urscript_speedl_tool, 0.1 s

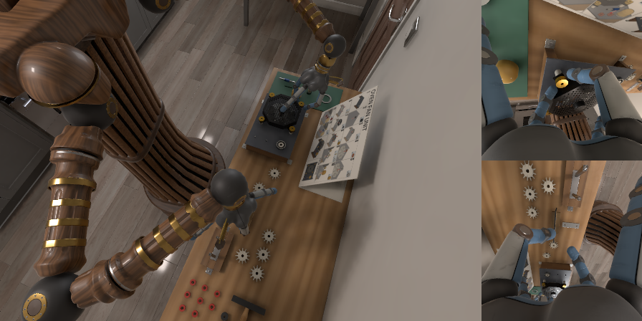R -34 801 169, 0 100 0, -49 0 87, 40, tips 0 -30 179, 144 0 159, 0 30 179, -146 0 157. L 268 957 718, -26 94 -22, 62 0 -78, 36, tips 0 28 179, 146 0 158, 0 -28 179, -146 0 158. Base. Camera 1938, -2 91 41, 100 2 0

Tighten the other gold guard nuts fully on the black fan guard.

speedl(in_tool([0.000, 0.000, 0.000, 0.00, 0.00, 0.00]), a=5) # right
rq_move(202) # right
set_thumb([0.000, 0.000, 0.000]) # right
set_index([0.000, 0.000, 0.000]) # right
set_middle([0.000, 0.000, 0.000]) # right
set_ring([0.000, 0.000, 0.000]) # right
speedl(in_tool([0.000, 0.000, 0.000, 0.00, 0.00, 0.00]), a=5) # left
rq_move(214) # left
set_thumb([0.000, -0.025, 0.000]) # left
set_index([0.000, 0.000, 0.000]) # left
set_middle([0.000, 0.026, 0.000]) # left
set_ring([0.000, 0.000, 0.000]) # left
set_base([0.000, 0.000, 0.00])
